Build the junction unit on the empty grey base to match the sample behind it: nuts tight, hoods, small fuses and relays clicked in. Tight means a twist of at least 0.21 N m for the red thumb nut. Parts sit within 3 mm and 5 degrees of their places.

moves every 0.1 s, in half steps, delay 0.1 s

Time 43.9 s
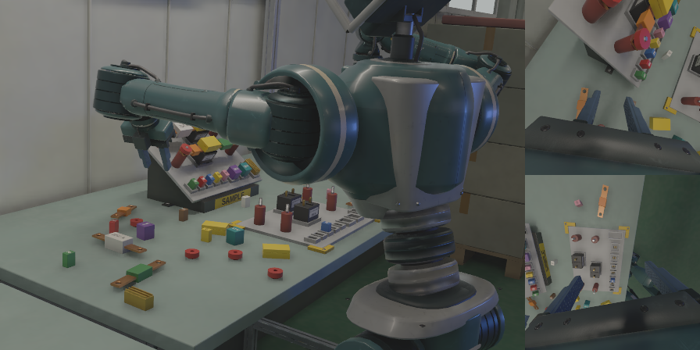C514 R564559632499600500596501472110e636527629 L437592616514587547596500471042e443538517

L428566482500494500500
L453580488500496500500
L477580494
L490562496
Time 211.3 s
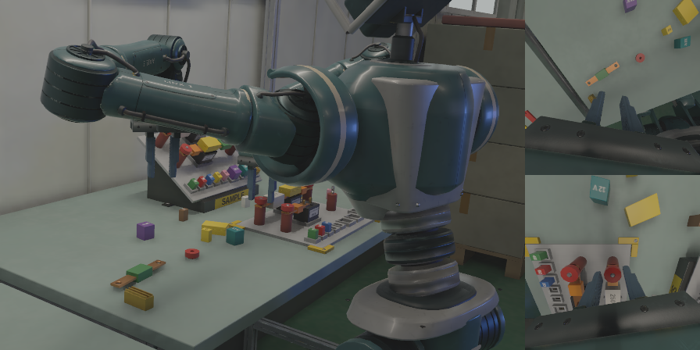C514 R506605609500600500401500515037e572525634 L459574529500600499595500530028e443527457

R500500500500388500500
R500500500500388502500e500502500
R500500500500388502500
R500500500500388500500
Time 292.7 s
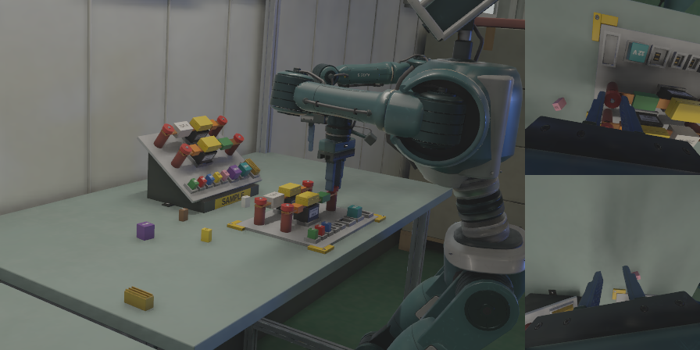C514 R547592703500600500596500474036e619534724 L551606646499600499426498433027e519539581

L500500500498612500500
L502498500498612500500
L502498500498604500500
L502498500498566500500
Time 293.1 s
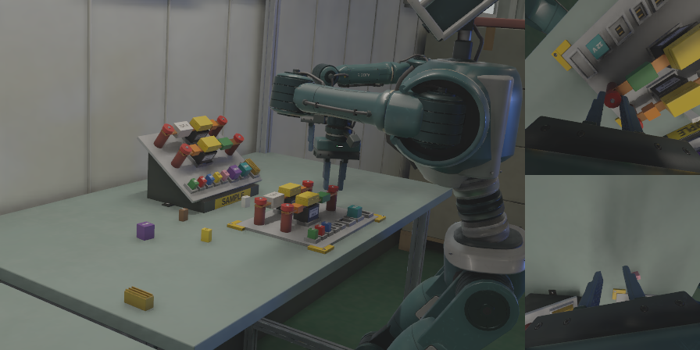C514 R547593703500600500596500474036e619534724 L551606646499600499400499508027e519540581

L502498500500524500500
hold
hold
L502498500500500500510
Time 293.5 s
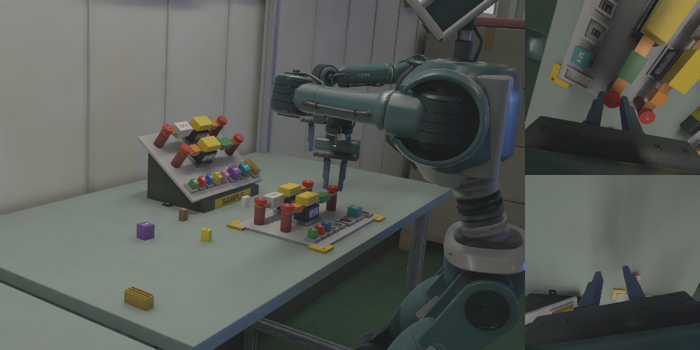C514 R547592703500600500596500474036e619534724 L551606646498600499404499527027e519540581

hold
hold
hold
L498502500500476500500
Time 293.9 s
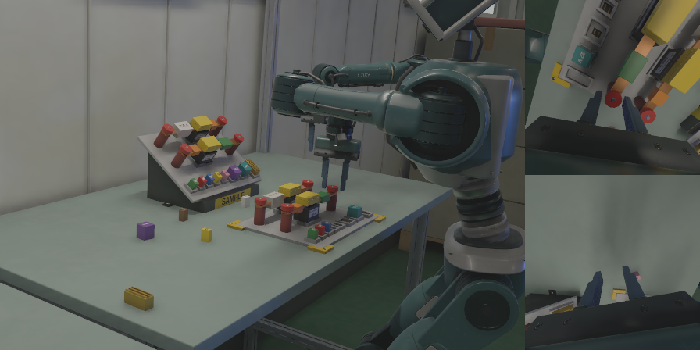C514 R547592703500600500596500473036e619534724 L551605646498600499404499527037e519540581

L500502500500432500500
L500500500500400500500
L500500500500390500500
L500500500500392500500
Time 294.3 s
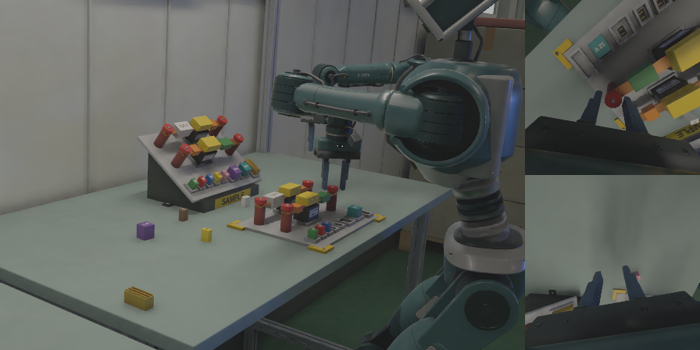C514 R547592703500600500596500474036e619534724 L551606646499600498406498465037e519539582

L500500500502390502500
L500500500502388502500e502488502
L500500500500390500500
L500500500500390500500
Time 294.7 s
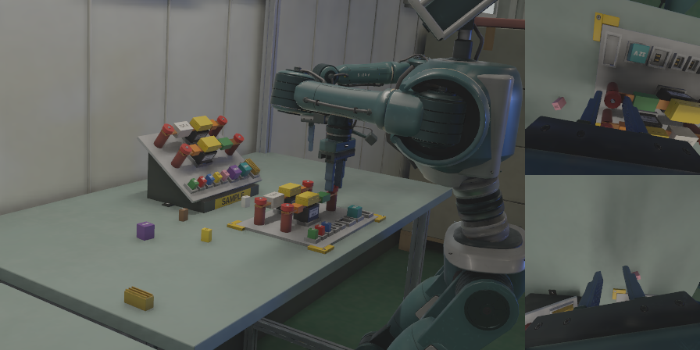C514 R547592703499600500596500473036e619533724 L551606646498600499452498412037e519538582

L500500500502390500500
L500500500502390500500
L498500500502390500500
L498500500500390500500
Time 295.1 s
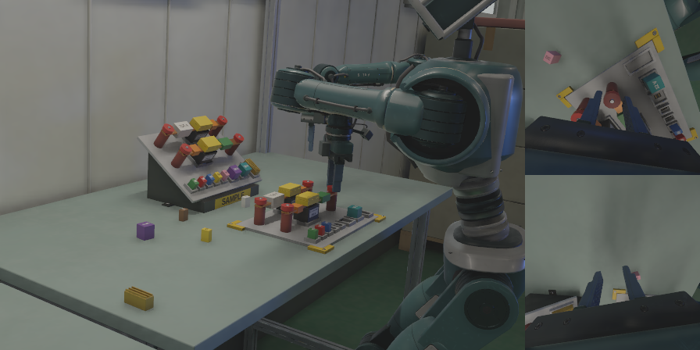C514 R547592703500600500596500474036e619533724 L551606646499600499531499405037e519537582

L500500500500390500500
L500500500500390502500
L500500500502390502500
L500500500502390500500
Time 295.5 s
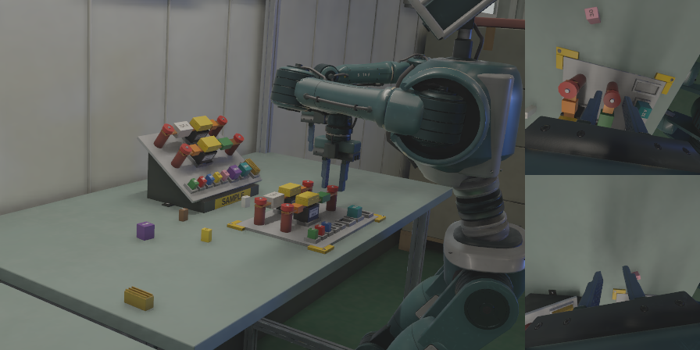C514 R547592703500600500596500474036e619533724 L551606646498600499594501467037e519536582

L500500500502390500500
L500500500500416500500
L502500500500458500500
L500500500
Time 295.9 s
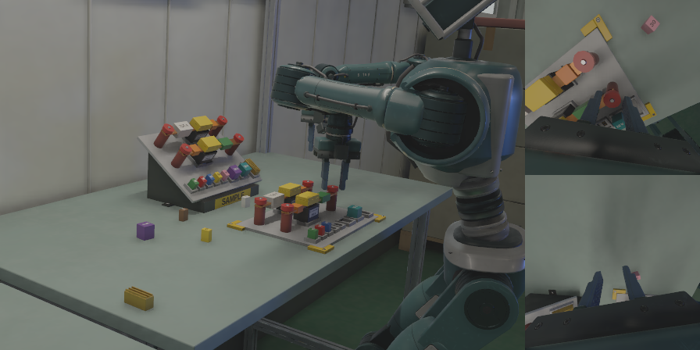C514 R547592703500600500596500474036e619533724 L551606646498600499597502523037e519536582

hold
L500500500500500500463
hold
hold
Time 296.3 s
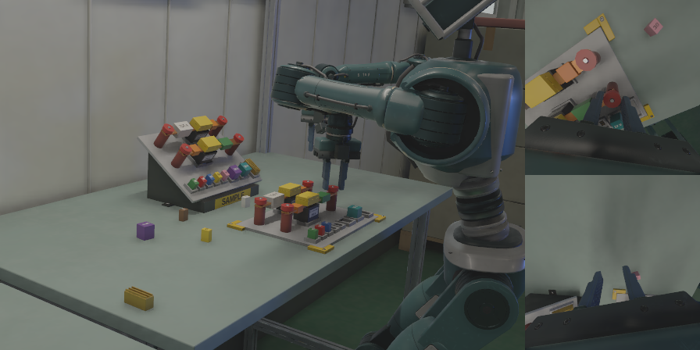C514 R547592703500600500596500474036e619533724 L551606646498600499597502525029e519535582

hold
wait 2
L502500500500544500500
L502500500498586500500
L502500500498602500500
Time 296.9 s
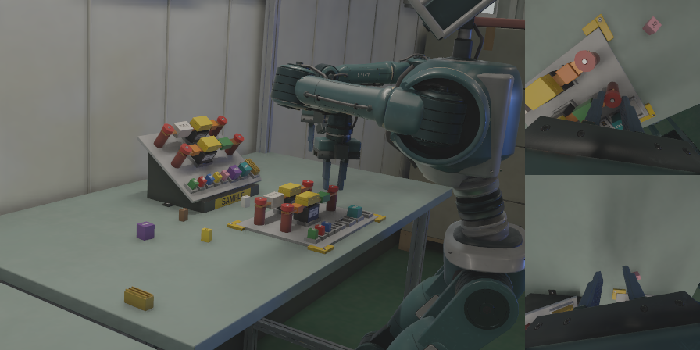C514 R547592703500600500596500474036e619533724 L551606646498600499600502505028e519536582

L502500500498604500500
L502500500498604500500
L502500500498604500500
L502500500498604498500
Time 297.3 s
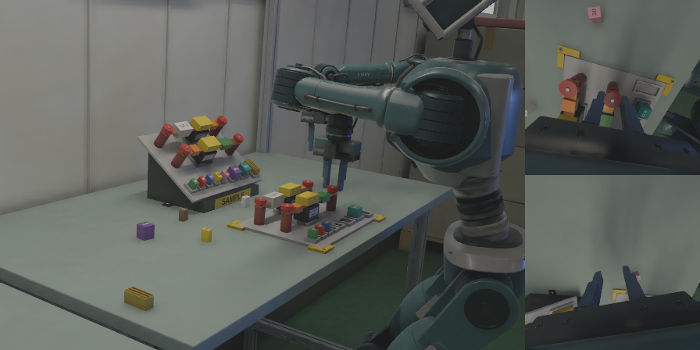C514 R547592703500600500596500474036e619533724 L551606646497600499576501435028e519537582

L502500500498604498500
L502498500498604498500
L502498500498600500500
L502498500498586500500
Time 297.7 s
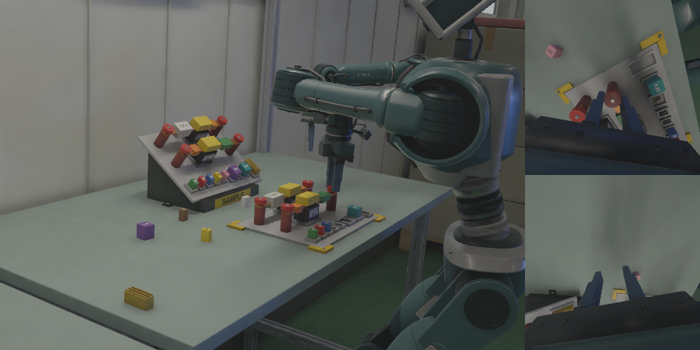C514 R547592703500600500596500474036e619533724 L551606646498600500519500402028e519537581

L502498500498572500500
L502498500496566499500
L502498500498564500500
L502498500498562500500
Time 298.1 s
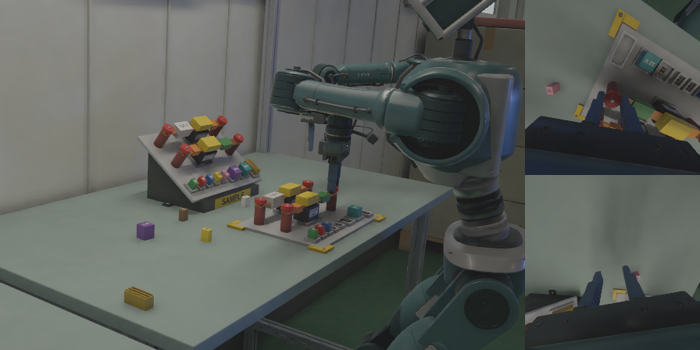C514 R547592703500600500596500474036e619533724 L551606646498600499457499410028e519538581

L502498500498560500500
L502498500498538500500
hold
L502498500500504502500
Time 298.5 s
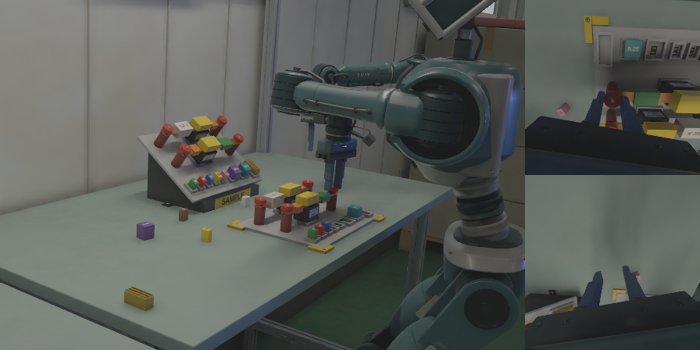C514 R547592703500600500596500474036e619533724 L551606646498600499430498428028e519538581

hold
hold
L502498500500516500500
L502498500500530500500
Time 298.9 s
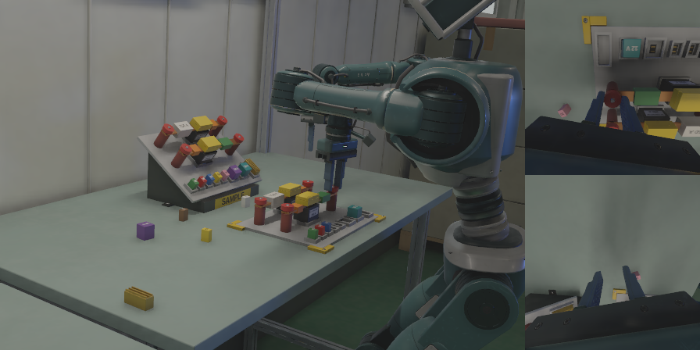C514 R547592703500600500596500474036e619533724 L551606646498600499430498429028e519538581

L502498500498524500500
hold
L502498500500504500500
hold
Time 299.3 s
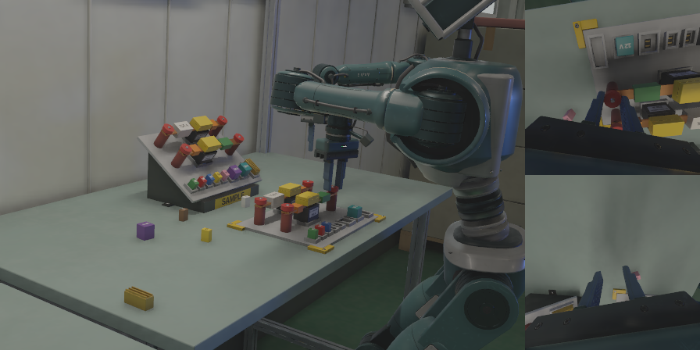C514 R547592703500600500596500474036e619533724 L551606646498600499421498439028e519538581

hold
L502498500500502500512
hold
hold
L498500500
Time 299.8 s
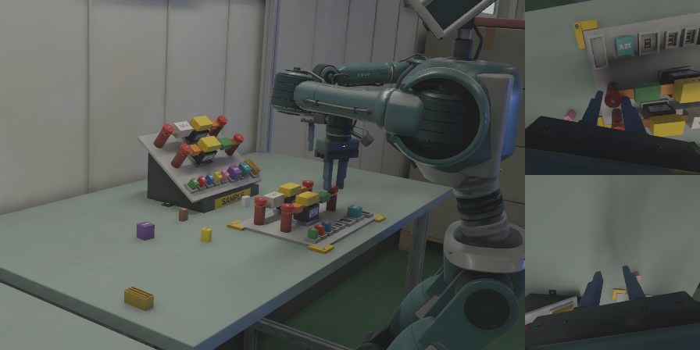C514 R547592703500600500596500473036e619533724 L552605646498600499420498440040e519538582

L498494500
L498482498
L493470491500494500500
L485460477500484500500
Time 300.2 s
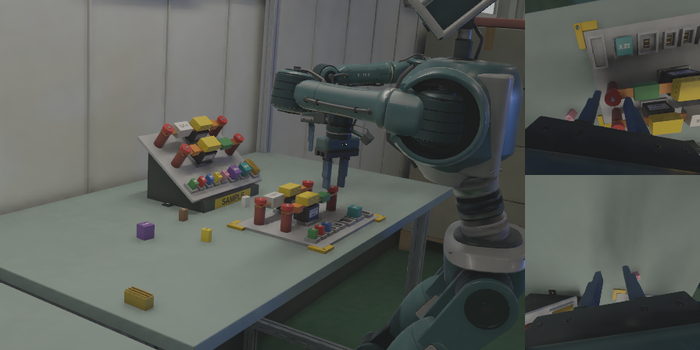C514 R547592703500600500596500474036e619533724 L551603646498600499420498440040e518536580

L473464457500472500500
L458480434500456500500
L448494419500446500500
L444500412498442500500
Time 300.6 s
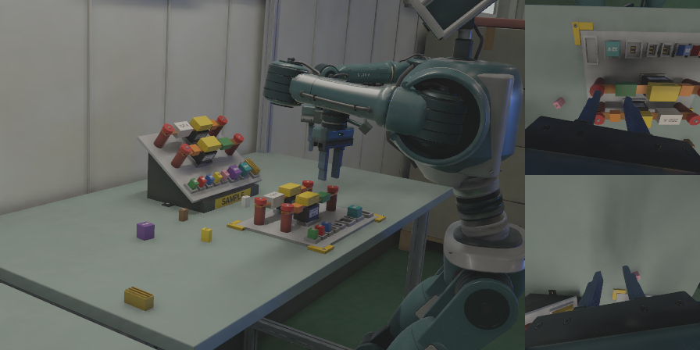C514 R547593703499600500596500473036e619533724 L546597637498600499434498425040e513533572

L442500409498440500500
L442500409498440500500e478488397
L442502407500440500500e487488394
L442502407500438500500
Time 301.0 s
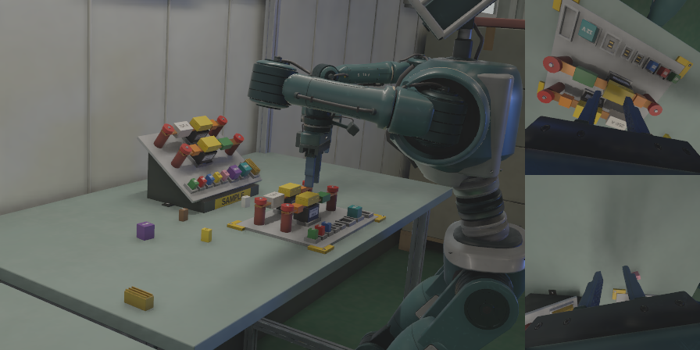C514 R547592703499600500596500474036e619533724 L534597618499600499472498404040e507531550

L442500409498440500500
L440500409498440500500
L442500409498440500500
L442500407498440500500
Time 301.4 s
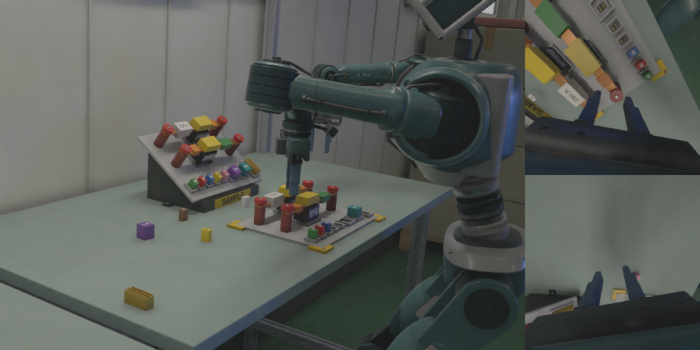C514 R547592703500600500596500474036e619533724 L521597598500600499518499402040e507531527

L442500409500440500500e532496404
L440500407500438502500e537498409
L442500409498440502500
L442500407498440500500
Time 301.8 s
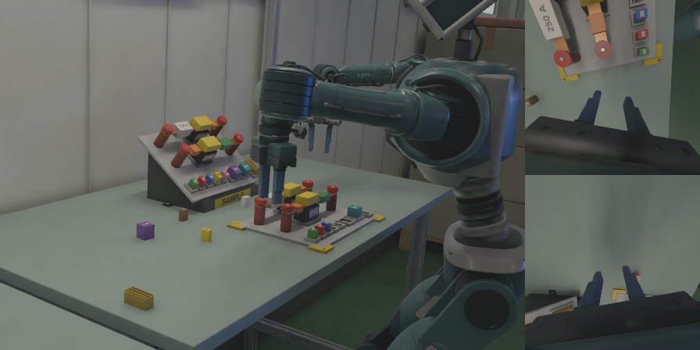C514 R547592703500600500596500474036e619533724 L507597576500600499564499423040e515532501

L442500409500440500500
L442500407500440500500
L442500409498440500500
L440500407498438502500
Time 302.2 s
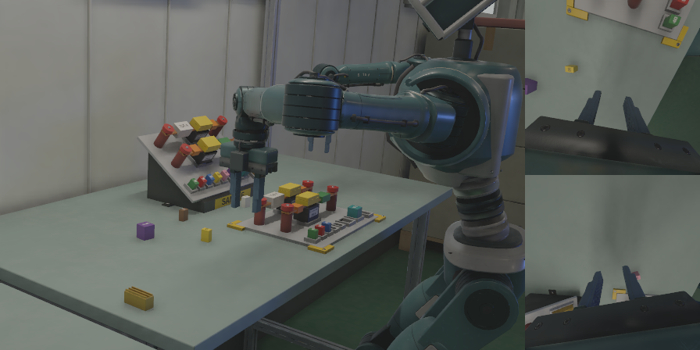C514 R547592703499600500596500474036e619533724 L495597556501600500591499459040e525534487

L442500407500440502500e537502461
L442500407500440502500
L440500407500440502500
L442500409498440500500
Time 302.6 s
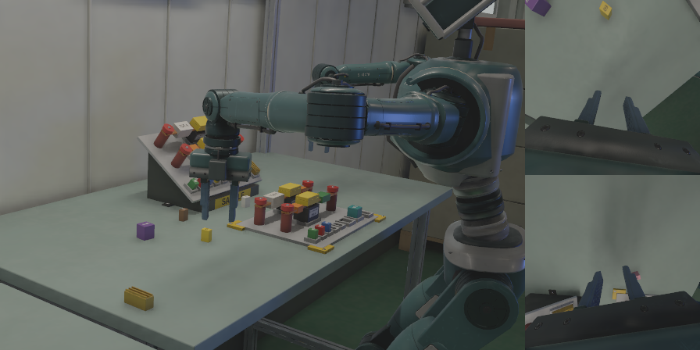C514 R547592703499600500596501473036e619533724 L484597539501600500600499498040e530535481

L444500410498440500500
L442500409500440502500
L442500409500440502500
L444500410500440502500
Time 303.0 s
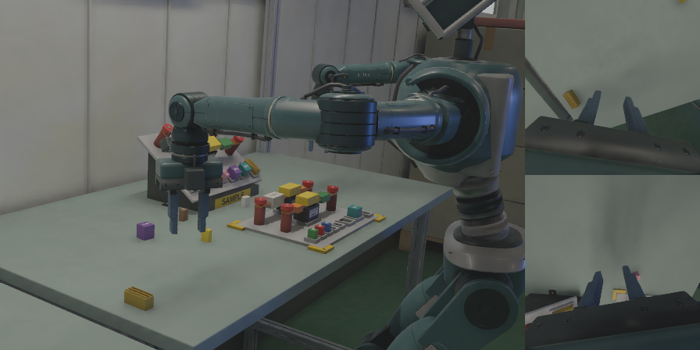C514 R547592703500600500596500474036e619533724 L472597519501600500591499542040e533537479

L445510414500444500500e490494511
L450524423500450500500e483498516
L459542443498460502500
L476566462498474502500
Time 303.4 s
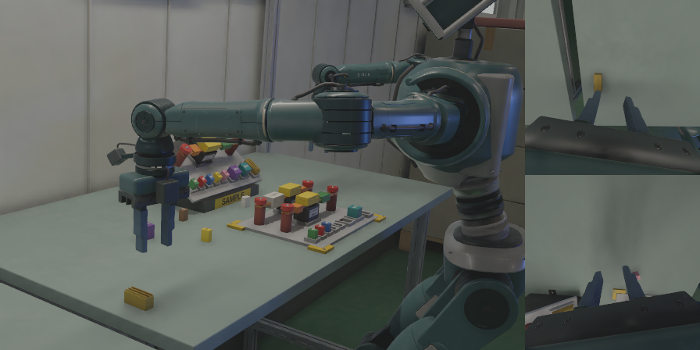C514 R547592703499600500596501474036e619533724 L459600499501600501563498578040e530537482

L487566480498486502500
L495548493
L500526500
hold
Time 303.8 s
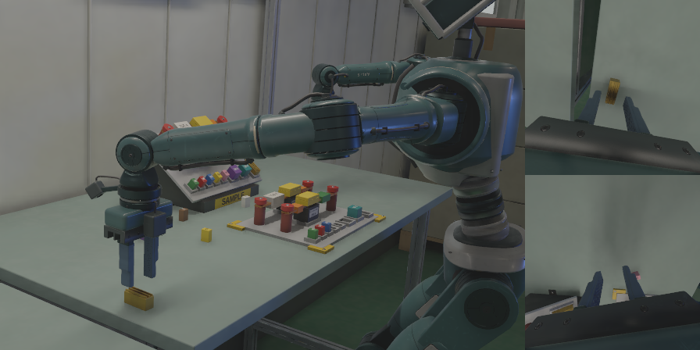C514 R547592703500600500596500474036e619533724 L457612495501600500555499583040e528541483

hold
hold
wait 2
L498500502
hold
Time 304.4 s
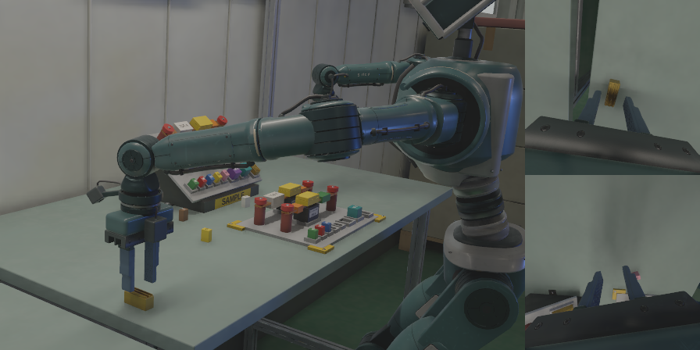C514 R547592703500600500596500474036e619533724 L457613495500600500555500583040e528541483

hold
hold
L500512498502498500500
L502524498
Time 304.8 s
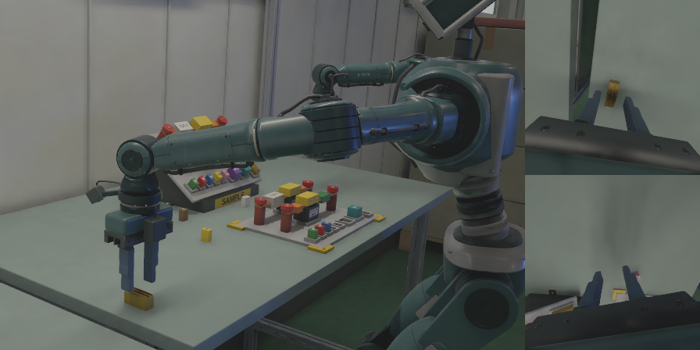C514 R547592703500600500596500474036e619533724 L457613495500600500555500583040e528541483

L502530498
L502526498
L502516498502498500500
hold
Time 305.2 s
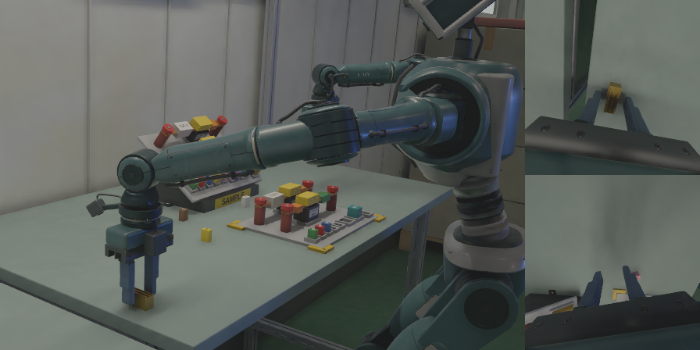C514 R547592703500600500596500474036e619533724 L457618495500600501555499584040e528543484

L500500500500500500500
L500500500500500500460
hold
L500500500500500500500
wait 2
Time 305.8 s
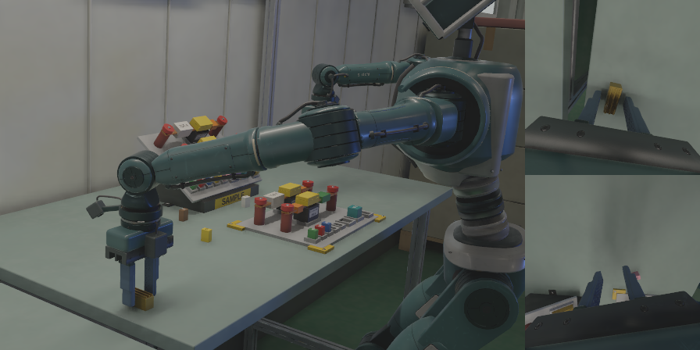C514 R547592703500600500596500474036e619533724 L457619495500600502554499584040e528543484

hold
hold
hold
hold
